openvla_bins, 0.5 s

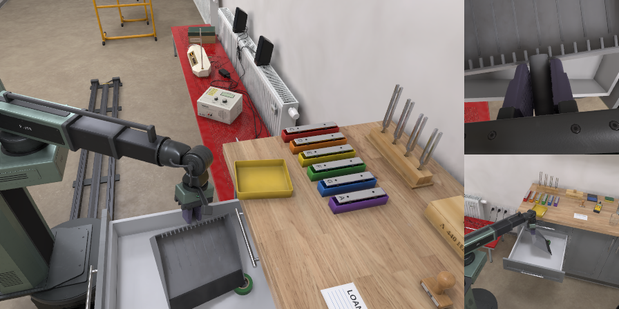R -116 176 957, -14 88 46, -82 16 -55, 22. Base. Camera 963, 0 -76 -65

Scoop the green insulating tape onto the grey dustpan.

131 164 88 134 162 149 0 128 128 128
